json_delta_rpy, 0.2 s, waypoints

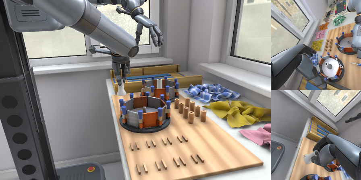R 343 -149 136, 1 3 -100, 33 94 3, 15, tips 17 31 123, 25 64 125, 6 62 124, -13 40 60. L 499 -30 274, 1 -1 -100, -65 76 -1, 96, tips 17 13 122, 29 -106 123, 6 -107 125, -18 -107 121. Base. Camera 236 -916 368, 20 92 -34, 97 -23 -4

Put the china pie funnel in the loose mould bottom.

{"right": {"position": {"x": 25.3, "y": -57.9, "z": 44.7}, "rotation": {"roll": 0.1, "pitch": 0.3, "yaw": 0.2}, "grip": 0.01, "thumb": {"thumb_x": 1.4, "thumb_y": 14.3, "thumb_z": -4.1}, "index": {"index_x": -1.0, "index_y": -7.3, "index_z": -2.1}, "middle": {"middle_x": 0.0, "middle_y": -7.2, "middle_z": -2.9}, "ring": {"ring_x": 0.0, "ring_y": 1.0, "ring_z": -2.0}}, "left": {"position": {"x": -0.4, "y": 0.3, "z": -0.1}, "thumb": {"thumb_x": 0.0, "thumb_y": -0.1, "thumb_z": 0.0}}, "base": {"forward": 0.1, "left": 0.0, "turn_left": 0.0}}
